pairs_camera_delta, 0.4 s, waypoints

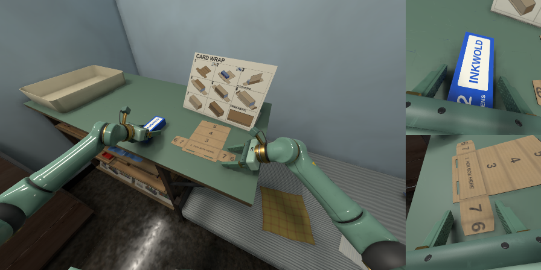R 102 85 543, -75 18 64, 40 -64 65, 73. L -251 -26 648, 34 -11 93, 91 30 -29, 88. Base. Camera 456, 0 -71 -70

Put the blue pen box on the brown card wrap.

R: position x=+0 y=+2 z=+2 rotation rx=+0.5 ry=+0.4 rz=-0.2 grip=-1 | L: position x=+0 y=+0 z=+0 rotation rx=+0.0 ry=-0.1 rz=-0.1 grip=-35 | base forward=+0 left=+0 turn_left=+0.0
